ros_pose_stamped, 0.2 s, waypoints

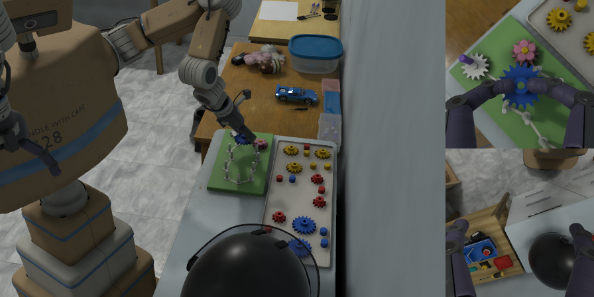R 344 -278 357, 0 0 -100, 0 100 0, 126, tips 0 -74 146, 0 74 147. L 348 409 65, 18 50 -85, 95 -33 1, 12, tips 0 16 129, 0 -13 130. Base. Camera 921 -544 856, -45 66 -60, 83 56 0
right_pose: {position: {x: 0.3437, y: -0.2777, z: 0.3572}, orientation: {x: 0.000, y: -1.000, z: 0.000, w: 0.001}}
right_gripper: {position: 0.1261}
right_thumb: {thumb_x: 0.0000, thumb_y: -0.0744, thumb_z: 0.1461}
right_index: {index_x: 0.0000, index_y: 0.0736, index_z: 0.1467}
left_pose: {position: {x: 0.3481, y: 0.4089, z: 0.0648}, orientation: {x: -0.782, y: -0.559, z: -0.226, w: 0.157}}
left_gripper: {position: 0.0124}
left_thumb: {thumb_x: 0.0000, thumb_y: 0.0162, thumb_z: 0.1295}
left_index: {index_x: 0.0000, index_y: -0.0128, index_z: 0.1301}
base: {forward: 0.0000, left: 0.0000, turn_left: 0.000}

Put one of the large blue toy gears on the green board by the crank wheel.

right_pose: {position: {x: 0.3437, y: -0.2773, z: 0.3571}, orientation: {x: 0.000, y: -1.000, z: 0.000, w: 0.000}}
left_pose: {position: {x: 0.3203, y: 0.4218, z: 0.0597}, orientation: {x: -0.758, y: -0.590, z: -0.219, w: 0.170}}
left_gripper: {position: 0.0000}
left_thumb: {thumb_x: 0.0000, thumb_y: 0.0091, thumb_z: 0.1259}
left_index: {index_x: 0.0000, index_y: -0.0012, index_z: 0.1240}
base: {forward: 0.0001, left: -0.0001, turn_left: 0.000}
